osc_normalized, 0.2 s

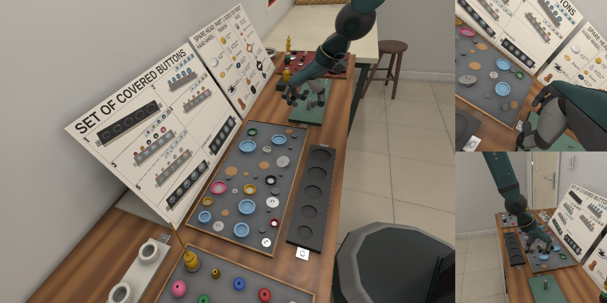R 503 101 90, -17 -3 -99, 97 19 -17, 22, tips 17 21 106, 17 73 108, 6 43 75. Camera 253 643 474, 55 -49 -68, -74 -67 -12

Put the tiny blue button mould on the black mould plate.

[0.004, 0.095, 0.003, 0.002, -0.008, 0.049, 0.55, 0.000, 0.000, 0.000, 0.000, 0.000, 0.000, 0.000, 0.000, 0.000]
